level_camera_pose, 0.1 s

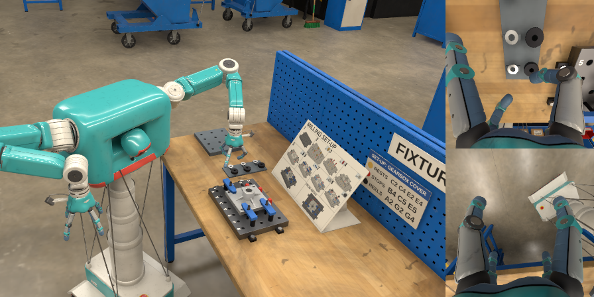R -389 912 968, -1 100 1, 49 0 87, 126, tips 0 -73 123, 72 0 123, 0 72 123, -72 0 123. L 107 999 1535, 0 100 -1, 94 0 -35, 41, tips 0 28 112, 96 0 108, 0 -26 111, -96 0 109. Base. Camera 1079, 3 53 85, 100 -6 0
R403728492499600501549500587126t500500500i500500500m500500500r500500500 L527750634500600499594500465041t500500500i500500500m500500500r500500500 B500500500

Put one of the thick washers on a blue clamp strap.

L526755638500600499594500465041t500506503m500501500
